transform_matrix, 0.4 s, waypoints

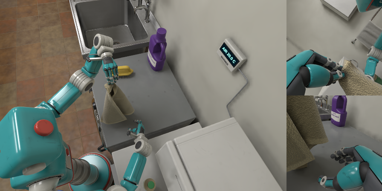R 397 60 117, -43 59 -68, 81 59 0, 38, tips 10 10 83, 14 56 83, 3 61 83, -8 63 81, -18 61 71. L 336 161 399, -3 -69 -72, 2 72 -69, 0, tips 11 -26 83, 15 -35 83, 4 -33 84, -8 -28 80, -17 -30 72. Camera 301 -180 906, 23 43 -87, 94 -34 8
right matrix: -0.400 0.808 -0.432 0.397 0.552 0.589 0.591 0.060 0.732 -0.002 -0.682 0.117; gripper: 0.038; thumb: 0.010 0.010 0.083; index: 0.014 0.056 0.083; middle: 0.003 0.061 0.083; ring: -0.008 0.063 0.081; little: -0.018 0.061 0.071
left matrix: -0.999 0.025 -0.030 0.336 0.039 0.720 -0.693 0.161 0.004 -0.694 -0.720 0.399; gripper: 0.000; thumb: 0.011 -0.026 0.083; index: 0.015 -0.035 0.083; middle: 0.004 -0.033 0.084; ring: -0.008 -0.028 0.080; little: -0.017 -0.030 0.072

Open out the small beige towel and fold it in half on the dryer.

right matrix: -0.522 0.661 -0.540 0.372 0.456 0.751 0.478 0.096 0.721 0.004 -0.693 0.112; gripper: 0.051; thumb: 0.010 0.000 0.082; index: 0.014 0.061 0.082; middle: 0.003 0.062 0.082; ring: -0.008 0.062 0.081; little: -0.018 0.063 0.070
left thumb: 0.013 -0.054 0.068; index: 0.013 -0.020 0.076; middle: 0.003 -0.023 0.078; little: -0.018 -0.030 0.072
